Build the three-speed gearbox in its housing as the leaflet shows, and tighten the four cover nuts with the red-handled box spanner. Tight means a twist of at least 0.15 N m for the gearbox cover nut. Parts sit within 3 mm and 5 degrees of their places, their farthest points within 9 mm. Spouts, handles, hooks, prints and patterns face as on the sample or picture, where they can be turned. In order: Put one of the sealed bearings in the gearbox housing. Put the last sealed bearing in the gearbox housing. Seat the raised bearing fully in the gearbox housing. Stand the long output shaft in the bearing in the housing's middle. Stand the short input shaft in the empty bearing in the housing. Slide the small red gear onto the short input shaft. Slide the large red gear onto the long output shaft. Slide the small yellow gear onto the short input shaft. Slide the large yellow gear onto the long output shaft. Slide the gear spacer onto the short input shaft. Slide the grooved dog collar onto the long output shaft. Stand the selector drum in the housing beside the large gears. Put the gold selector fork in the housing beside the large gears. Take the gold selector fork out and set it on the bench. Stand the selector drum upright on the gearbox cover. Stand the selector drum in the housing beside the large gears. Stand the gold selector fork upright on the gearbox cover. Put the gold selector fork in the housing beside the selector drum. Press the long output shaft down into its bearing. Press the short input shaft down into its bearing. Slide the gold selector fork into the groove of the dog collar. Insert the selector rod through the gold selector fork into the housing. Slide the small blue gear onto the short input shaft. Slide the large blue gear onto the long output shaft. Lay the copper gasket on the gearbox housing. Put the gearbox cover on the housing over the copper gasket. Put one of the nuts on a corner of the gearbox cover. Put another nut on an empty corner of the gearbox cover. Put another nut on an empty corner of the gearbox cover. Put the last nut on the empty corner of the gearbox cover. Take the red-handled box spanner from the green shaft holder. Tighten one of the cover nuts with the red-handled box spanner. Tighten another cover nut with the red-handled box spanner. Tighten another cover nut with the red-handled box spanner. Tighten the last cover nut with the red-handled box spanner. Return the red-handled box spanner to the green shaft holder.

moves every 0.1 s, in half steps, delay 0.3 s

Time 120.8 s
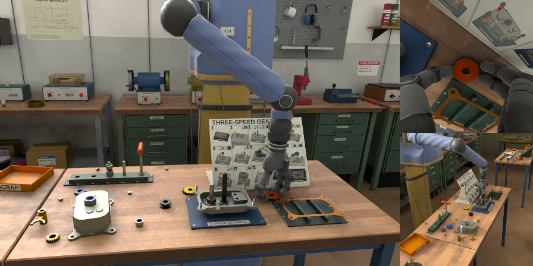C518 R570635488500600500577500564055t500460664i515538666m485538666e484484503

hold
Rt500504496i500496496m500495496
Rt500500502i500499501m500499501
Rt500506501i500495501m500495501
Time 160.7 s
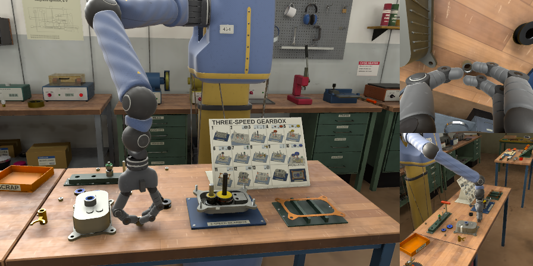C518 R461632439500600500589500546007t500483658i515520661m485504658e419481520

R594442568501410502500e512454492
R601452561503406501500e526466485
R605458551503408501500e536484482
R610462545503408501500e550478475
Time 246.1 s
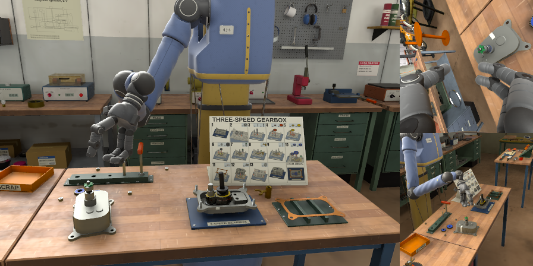C518 R433585447465575444537567565053t500455673i515531661m485529660e432591593

R494494499501548464500t500506499
R493492500503550467500t500494504i500499500m500499500
R493490500504552469500t500502500m500500499e513480458
R491494501505552471500m500500499e504480462
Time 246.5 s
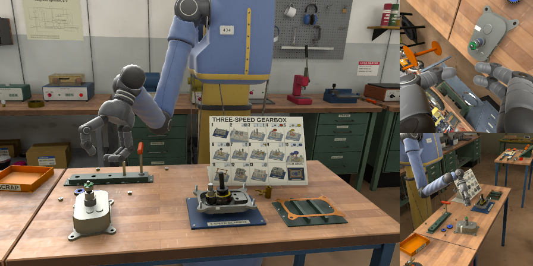C518 R432586446473584453573550547035t500469659i515526660m485526660e457596585

R491496501506552472500m500501500e499480462
R491498501506554472500m500500501
R491502501505556475500t500501500
R489512502506556477500
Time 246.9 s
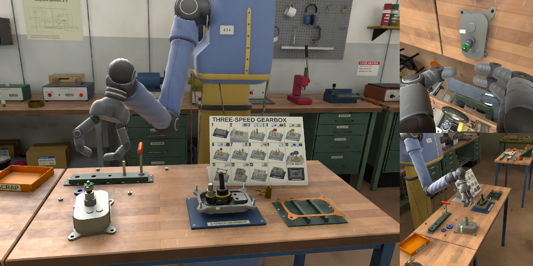C518 R430586446479591464595527515032t500470659i515525660m485525660e465594577

R488516503508556478500
R488518503509556480500
R489522505510556482500
R488522503510556482500
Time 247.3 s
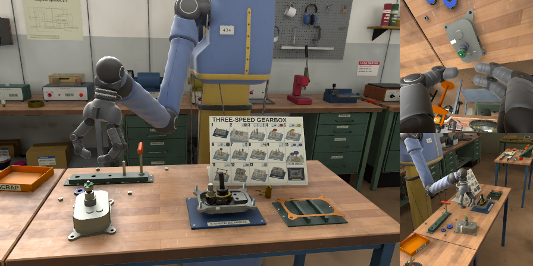C518 R427588446486596476597508475030t500473659i515525660m485526660e464590571

R488524503511558484500
R488526503510558486500
R489528505509552487500
R494518506505536492500e481492496
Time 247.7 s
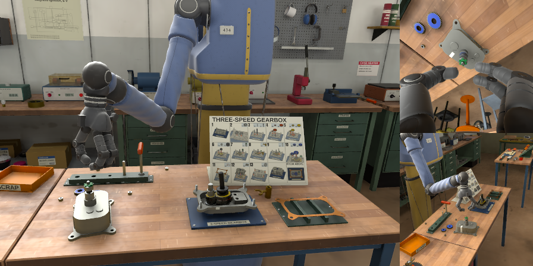C518 R425593447493599488578498437030t500473659i515525660m485525661e460587567

R500506504e483494499
hold
R501496502
R501496502500500500500
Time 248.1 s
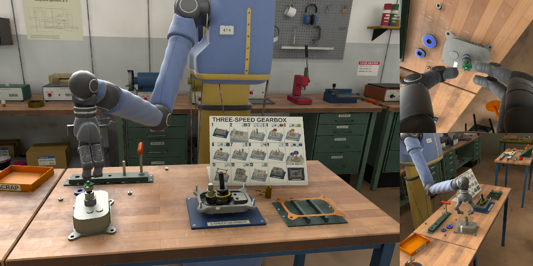C518 R422600448499600496549497413030t500473659i515525660m485525661e456585565

hold
R504488500493500504500
R506478498488498510500
R508462495482498516500
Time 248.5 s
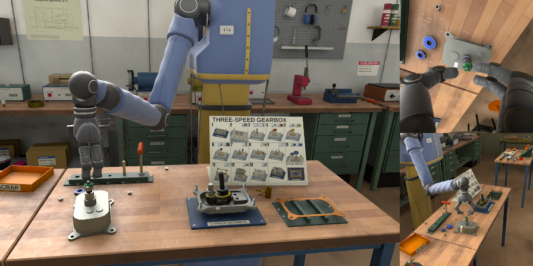C518 R422600448499600496548497412030t500473659i515525660m485525661e455585566

R510448489479498519500
R509438485477496520500
R509438485477496520500
R509448487480498517500
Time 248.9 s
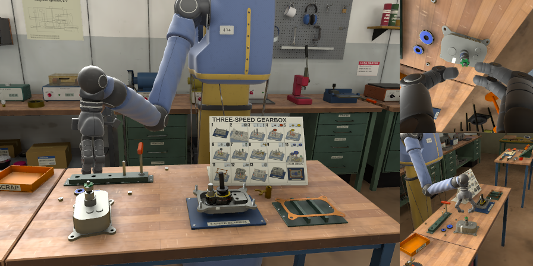C518 R423594446490599486549493413030t500473659i515525660m485525661e453586569

R508462490484498515500
R505478497489498509500
R503490501
hold
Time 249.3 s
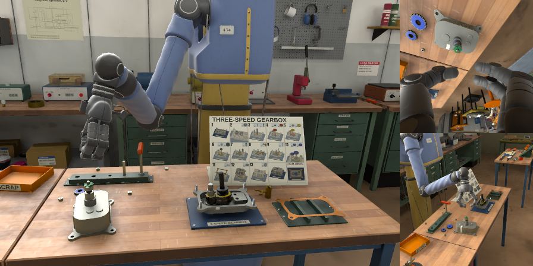C518 R424583442477593471553487416030t500473659i515525660m485525661e446586573

hold
hold
R502496503
hold
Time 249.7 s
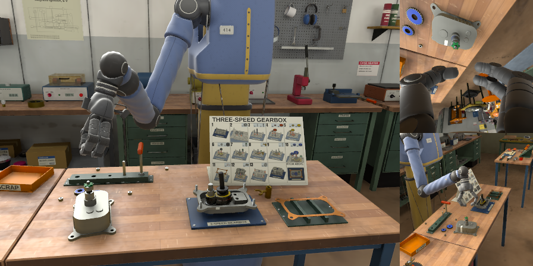C518 R424581441475591468554486417030t500473659i515525660m485525661e443586574

R499496503
hold
hold
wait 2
R504494502
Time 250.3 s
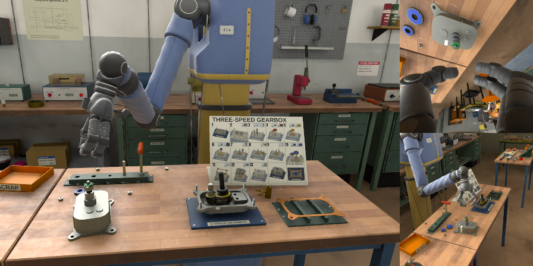C518 R424581442475591468554486417030t500473659i515525660m485525661e443586574

R504494500498500501500
R502492496497500502500
R503492493495500503500
R505490490494500506500
R507490488493500507500
R507488486493500507500
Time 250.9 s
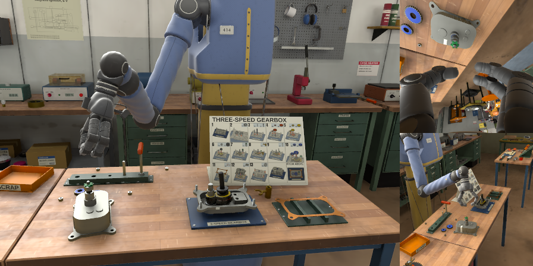C518 R424580441474591467554485417030t500473659i515525660m485525661e443586574

R508488483490500507500
R510486479488500508500
R515486479488498508500
R515486476487498509500
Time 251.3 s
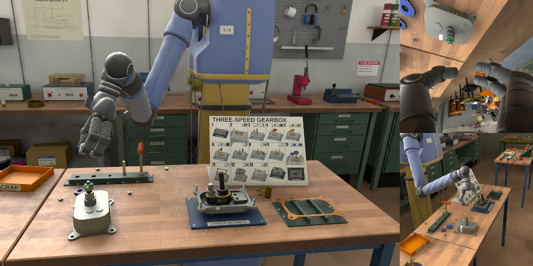C518 R425579437469587462554484418030t500473659i515525660m485525661e439585575

R520488475485496510500
R521488474485496510500
R524488475484494508500
R527490475482494509500
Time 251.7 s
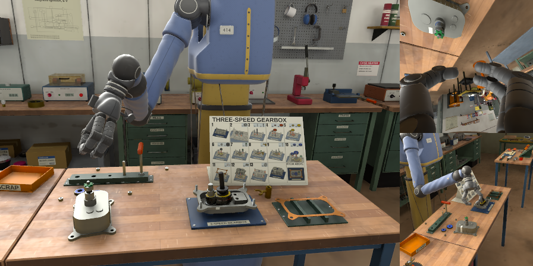C518 R428577431464582455556480420030t500473659i515525660m485525661e434583575

R533494474482492509500
R536498474481490507500e472490508
R541502478482488505500e472490511
R543506482482488505500e467488512
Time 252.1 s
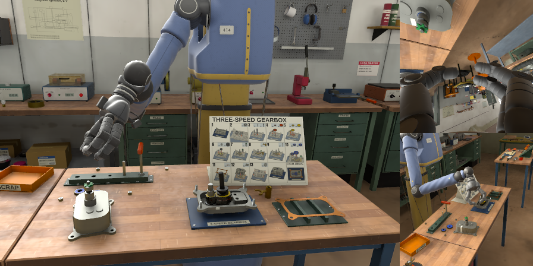C518 R433575425460573444560475424030t500473659i515525660m485525661e426579576

R547512484483486504500e470488512
R548516486482482502500e468486513
R545512488482480502500e463484517
R542512492484478501500e463482517
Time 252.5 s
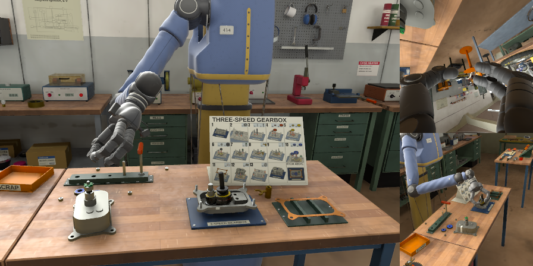C518 R441577420462563432567469433030t500473659i515525660m485525661e417575577

R538506492486474500500e459478517
R530496490487470501500e454472518
R522484490488466503500e451470517
R516470492491462504500e449464516
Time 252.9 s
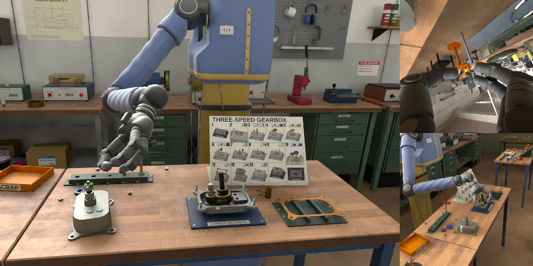C518 R450580416471554421576463447030t500473659i515525660m485525661e407569580

R512460497493460504500e447458518
R507452503493458504500e446452516
R504448509495458503500e446448516
R502444518498456504500
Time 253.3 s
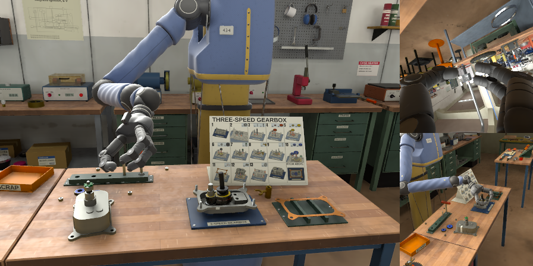C518 R455577414490546412588462470030t500473659i515525660m485525661e396562582

R504446528502456503500
R502450537506458501500
R504456543509460496500e449432506
R504460543513464491500e452426500
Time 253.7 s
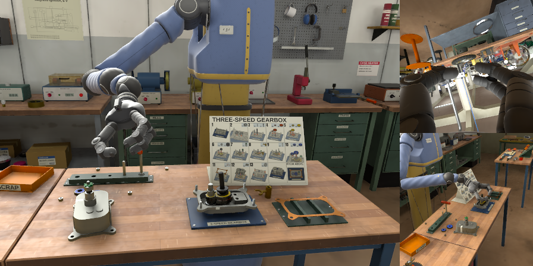C518 R456566416516543411594465499030t500473659i515525660m485525661e385551586

R501470535520472487500e463428491
R500482519521482484500e475438480
R499488503520492483500e485448476
R498494494520500483500e491454475
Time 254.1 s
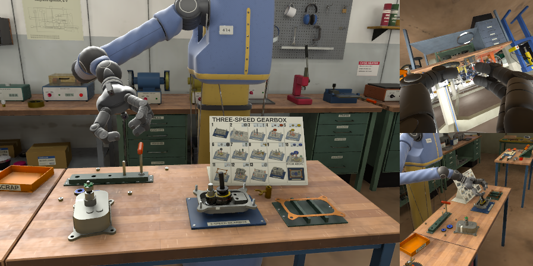C518 R458559424540548422589460521030t500473659i515525660m485525661e374537588

R496496491518504484500e493454474
R495498489518506484500e494458476
R492500488518508484500e496462476
R493504490517508486500e499466477
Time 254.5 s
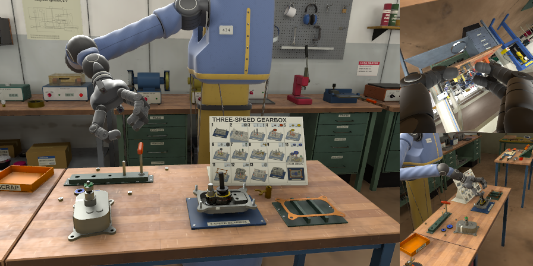C518 R458558425549553431582446518030t500473659i515525660m485525661e370525584

R496508493518508488500e499466477
R498512497520508490500e501466476
R503514501521508491500e504470476
R508520505522506493500e508472471
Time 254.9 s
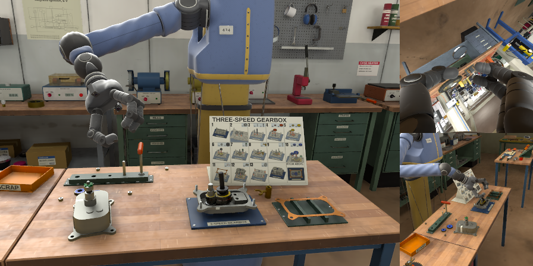C518 R456559422552556435576435505030t500473659i515525660m485525661e369516579

R513528509523506495500e509474470
R516530514524506496500e511474469
R517532515525506498500e513472465
R516534518526506500500e517476463
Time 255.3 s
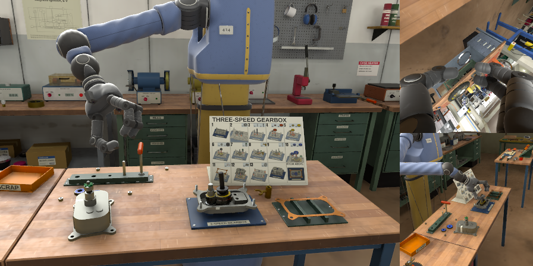C518 R456564422552562442572431491030t500473659i515525660m485525661e369509574

R516532521524506501500e516476466
R513530520524506504500e515474469
R509528521524508504500e516470466
R504528521525508505500e519474464
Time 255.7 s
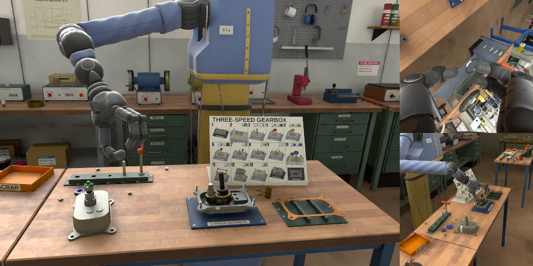C518 R460573425551571452570433475030t500473659i515525660m485525661e371503568

R498524523523508506500e517472468
R495520522522510508500e517470468
R490516521522512508500e517470470
R487514520522512508500e518470469
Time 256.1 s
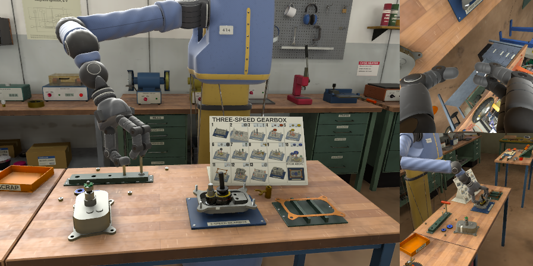C518 R460580429547580462570440460030t500473659i515525660m485525661e374497562

R484512520519510507500e516470473
R481510519517512508500e514468477
R477508520516512511500e515470476
R474504519516512511500e515472479
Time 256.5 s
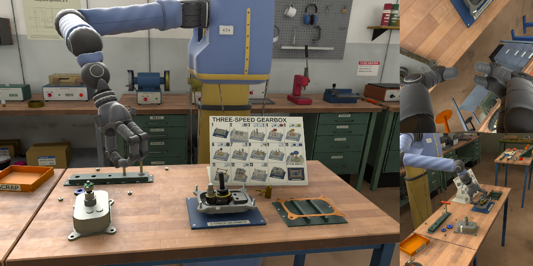C518 R457584434540587471568451446030t500473659i515525660m485525661e376490557

R473502517516514511500e516470477
R473500517515514509500e517470475
R472498516514512510500e516472480
R468498516512512511500e514472481
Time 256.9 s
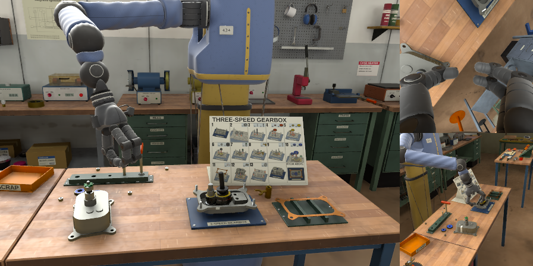C518 R451587438531593479565463434030t500473659i515525660m485525661e378483553

R468496516512514511500e514474481
R469490515511514510500e512474482
R469492515509512511500e512478485
R468490513509512511500e514476484
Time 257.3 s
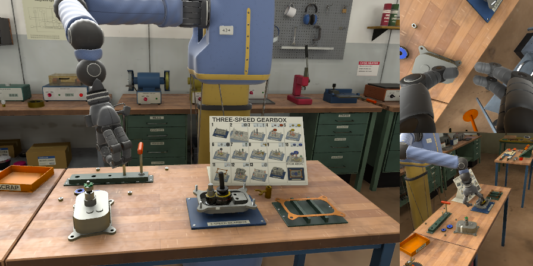C518 R444588441523596486561474425030t500473659i515525660m485525661e380477550

R470490512508512509500e513480487
R473488513508512509500
R473488513507510510500e510480489
R474490512505510508500e510476489
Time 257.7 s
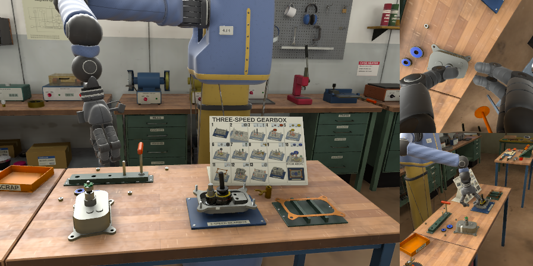C518 R437586443515598490554484418030t500473659i515525660m485525661e382470549

R475486509504510507500e512482490
R476488511504508507500e511486491
R479490511504508507500e509490492
R483484506504508507500e513488487
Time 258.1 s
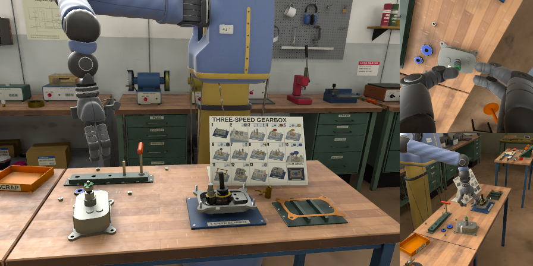C518 R430584445509599494548490413030t500473659i515525660m485525661e383465548

R485490507504506507500e513492487
R487492509503506505500e507496493
R488490508502504503500e507494493
R492492505502504503500
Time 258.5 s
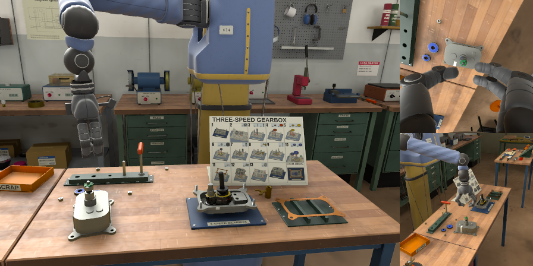C518 R425583447504600497543495410030t500473659i515525660m485525661e383461547

R495492503
R498494504
hold
hold
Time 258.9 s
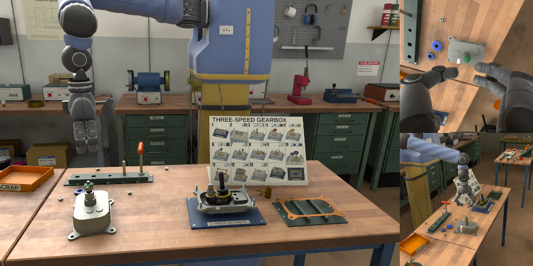C518 R422582448502600498540498409030t500473659i515525660m485525661e384459547

R499512498501496502500
R497532495501492502500
R498554497
R500568500498498501500e512534485
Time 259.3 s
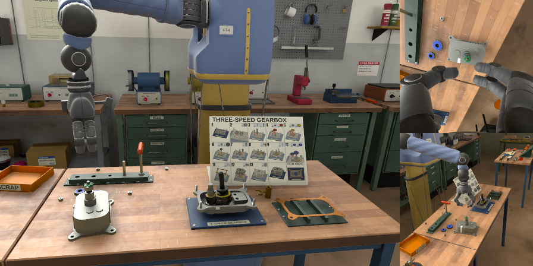C518 R422582448501600498541498409030t500473659i515525660m485525661e384459547

R501564502
R502548503
R502530503
R502514503
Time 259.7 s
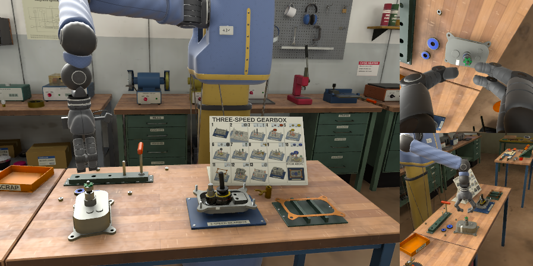C518 R421595447501600499544499410030t500473659i515525660m485525661e387464544

R502504503
hold
hold
hold
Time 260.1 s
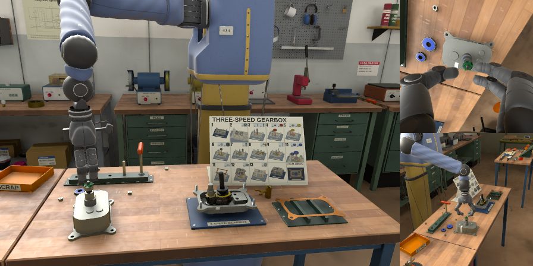C518 R421601447500600499544499410030t500473659i515525660m485525661e388468542

hold
R504504502
R507512503
R507518503
R504520502
R502522503
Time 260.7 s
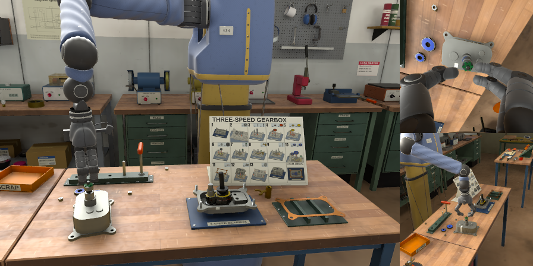C518 R421603447501600499544499410030t500473659i515525660m485525661e388469542

R501520502
R501520502
R502518503
R502512503e511508491
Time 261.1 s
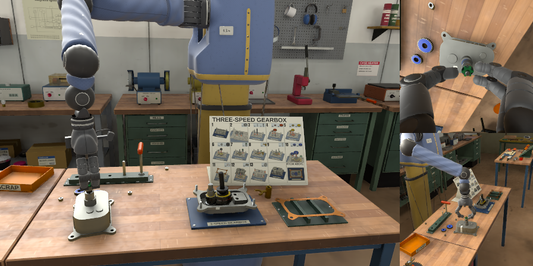C518 R422608447501600499544499410030t500473659i515525660m485525661e389472541

R504506502
hold
R502498503
hold
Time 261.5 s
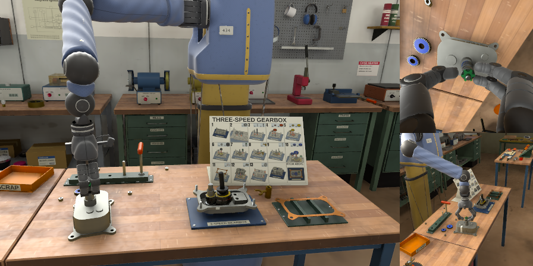C518 R421612447501600499544498410030t500473659i515525660m485525661e390474541

hold
Rt500504500i500496500m500495500
Rt500505500i500495500
Ri500495500m500494500
Rt500503500i500495500m500494500
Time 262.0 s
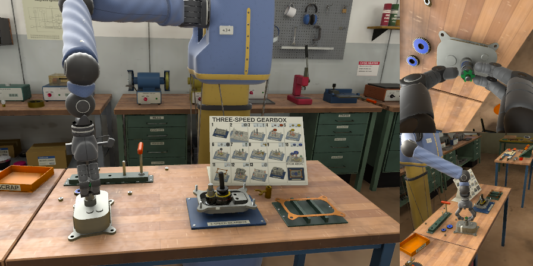C518 R421612447501600499544498410030t500473659i515525660m485525661e390473540

Rt500503500i500495500m500494500
Rt500499500i500495500m500494500
Rt500501499i500499499m500498499
Rt500505497i500496498m500496497
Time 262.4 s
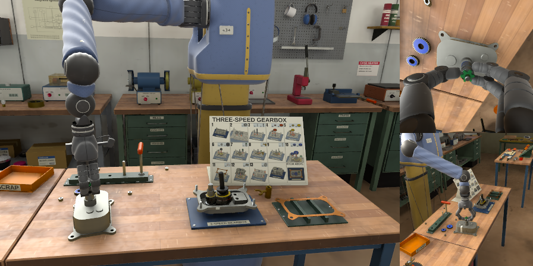C518 R421612447501600499544498410019t500478659i515519660m485519661e390473540

Rt500510494i500494496m500494495
Rt500511494i500493496m500492495
Rt500511495i500491496m500491496
Rt500510496m500492497
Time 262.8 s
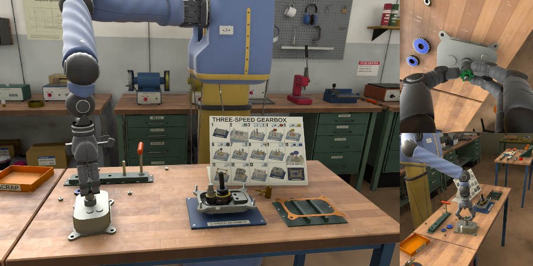C518 R421612447501600499544498410016t500478658i515517660m485516660e390473540

hold
hold
hold
hold
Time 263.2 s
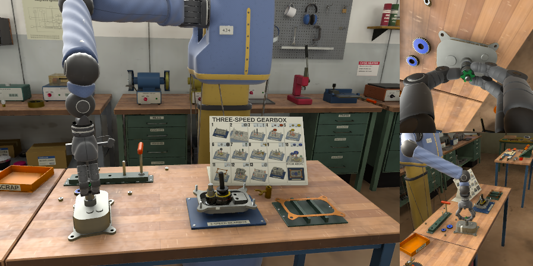C518 R421612447501600499544498410014t500480658i515517660m485516660e390474540

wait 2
R502486503
R502476503
R506464506
R518458512
R547454525
R579456537500498500500e500484500
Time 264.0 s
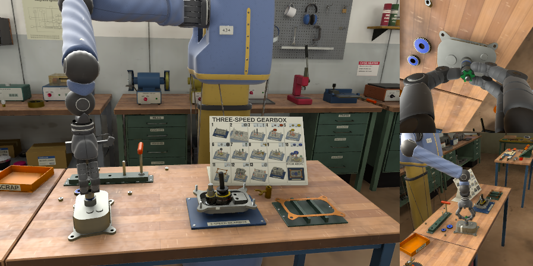C518 R421610447501600498544498410014t500480658i515517660m485516660e389473541

R605462544e509486492
R619470547502496499500e520492483
R622476545502496499500e525496477
R621480543502496499500e528496473
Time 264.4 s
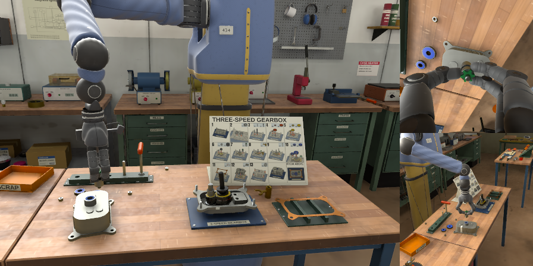C518 R431602451501600498544498410014t500480658i515517660m485516660e387468543

R625482538502496499500e538498466
R625486538502496499500e546502461
R625488536502494499500e548504460
R628484532e559504455
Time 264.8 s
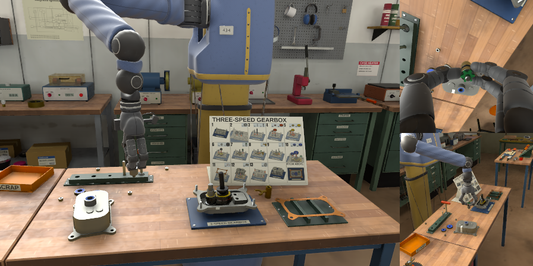C518 R456597461501600498546498411014t500480658i515517660m485516660e391466539

R627494530500496500500e567506452
R626494526500494500500e571510452
R628494522e576510451
R627500520501496497500e586512452
